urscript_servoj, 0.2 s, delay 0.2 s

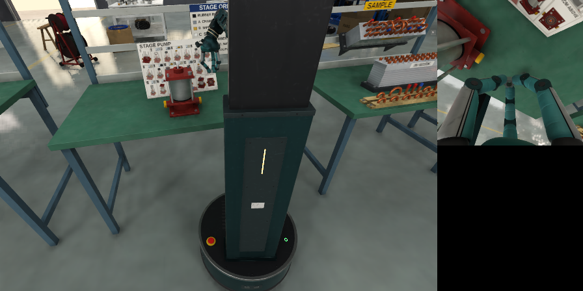R joints -13 30 66 40 -104 93, 482 164 942, -11 -4 -99, 33 -94 0, 12, tips 0 -16 152, 11 6 152, -12 7 152. Torso joints 823. Base. Camera -659 124 1328, 79 2 -62, 0 -100 -3
servoj([-0.2302, 0.5172, 1.1601, 0.7052, -1.8122, 1.6315])
rq_move(235)
set_thumb([0.000, -0.016, 0.152])
set_index([0.011, 0.006, 0.152])
set_middle([-0.012, 0.007, 0.152])
set_torso([0.823])
set_base([0.000, 0.000, 0.0000])

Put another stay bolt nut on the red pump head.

servoj([-0.2337, 0.4891, 1.2252, 0.7053, -1.8330, 1.6547])
rq_move(255)
set_thumb([0.000, -0.006, 0.147])
set_index([-0.001, -0.001, 0.144])
set_middle([0.000, 0.000, 0.144])
set_base([-0.026, 0.000, -0.0001])
